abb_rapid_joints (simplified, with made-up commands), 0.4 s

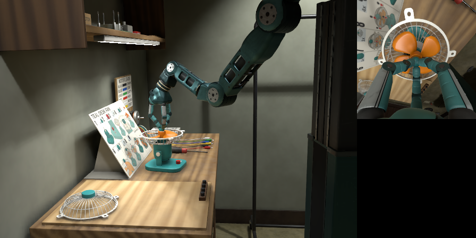R joints 49 36 79 22 -83 148, 463 -376 188, -1 0 -100, -98 22 1, 10, tips 0 -13 152, 11 7 153, -12 7 153. Torso joints 817. Base. Camera 383 1102 495, 1 -98 -19, -100 0 -3
MoveAbsJ [48.8,36.3,79.2,22.2,-82.6,147.7], v10, fine, tool0;
g_MoveTo 9.7;
Set_thumb [0.0,-13.1,152.3];
Set_index [11.3,6.5,152.7];
Set_middle [-11.5,6.7,152.6];
Set_torso [817.4];
Set_base [0.0,0.0,0.0];

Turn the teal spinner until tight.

MoveAbsJ [47.4,34.8,83.6,14.3,-80.6,160.5], v80, fine, tool0;
g_MoveTo 8.4;
Set_thumb [0.0,-12.0,152.4];
Set_index [11.3,6.5,151.7];
Set_middle [-11.0,6.3,152.3];
